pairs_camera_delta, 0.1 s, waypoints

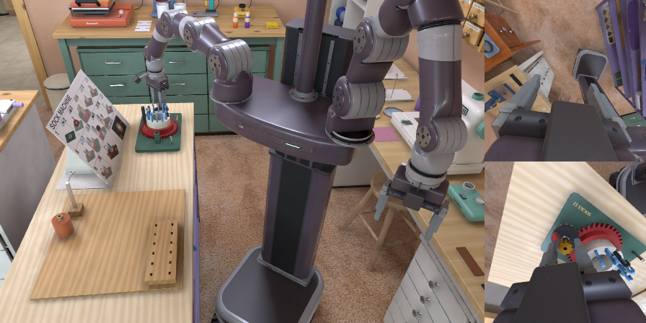R -362 -260 1644, -3 78 62, 75 43 -51, 36. L 342 129 796, -3 79 62, -85 -35 40, 94. Base. Camera 1738, 3 -79 -62

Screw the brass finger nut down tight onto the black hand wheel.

R: position x=+0 y=+0 z=+0 rotation rx=+0.8 ry=-21.7 rz=-16.8 | L: position x=+0 y=+1 z=-1 | base forward=+0 left=+0 turn_left=+0.1
